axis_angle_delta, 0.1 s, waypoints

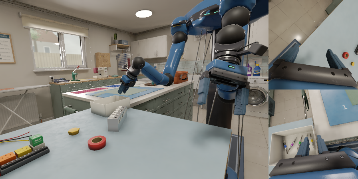R 593 -114 105, 35 -52 -78, -84 -54 -2, 30. L 442 459 143, 42 27 -87, 87 -39 30, 94. Camera 775 722 256, -30 -94 -17, -95 31 -4

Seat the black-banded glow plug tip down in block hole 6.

right position: 2.7 0.2 0.0; rotation: 0.98 -0.03 -0.17 14.5
left position: 0.0 0.0 0.0
